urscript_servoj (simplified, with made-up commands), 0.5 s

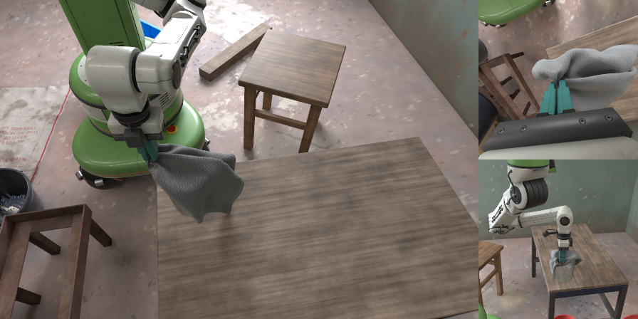R joints 58 -53 -71 135 -51 -105 -6, 511 149 181, 0 0 -100, 14 99 0, 7. Torso joints 278. Camera 934 279 723, -56 9 -82, 17 99 0
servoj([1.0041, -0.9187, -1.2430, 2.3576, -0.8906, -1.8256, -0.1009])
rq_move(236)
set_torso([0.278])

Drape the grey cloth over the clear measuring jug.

servoj([1.0043, -0.9188, -1.2428, 2.3573, -0.8908, -1.8252, -0.0998])
rq_move(160)
